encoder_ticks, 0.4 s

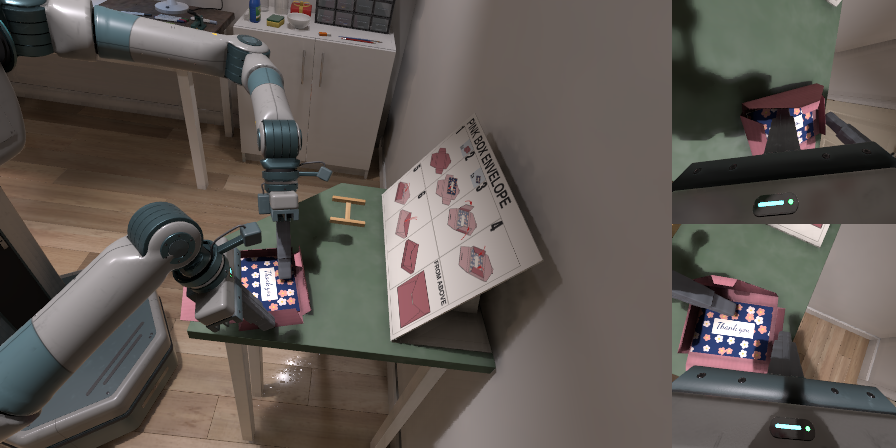R joints 60 21 -56 101 -133 92 34, 698 -40 30, 41 21 -89, 47 -88 0, 0. L joints 77 38 -84 98 -99 58 87, 686 80 21, 25 -47 -85, 39 -75 53, 0. Torso joints 611. Base. Camera 839 -350 611, -11 71 -70, 95 27 12
2728,2288,1409,3198,537,3094,2434,0,2924,2477,1097,3163,919,2702,3036,0,611,0,0,2048

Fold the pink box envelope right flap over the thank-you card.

2719,2289,1404,3194,531,3084,2432,0,2921,2473,1091,3160,914,2705,3037,0,610,0,0,2048
